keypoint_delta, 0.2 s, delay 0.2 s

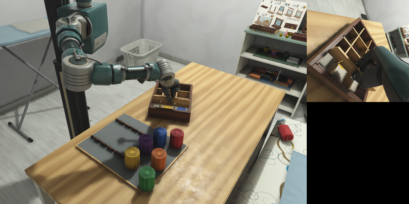R 100 607 916, 26 96 -5, 7 3 100, 0, tips 16 41 123, 20 56 124, 3 54 122, -10 40 66, -21 39 59. Base. Camera 689, 2 56 83, 100 -4 0

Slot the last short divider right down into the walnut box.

R499504500502499500502499500t504523488i500490496m502491495r500500500l500500500 B500500500
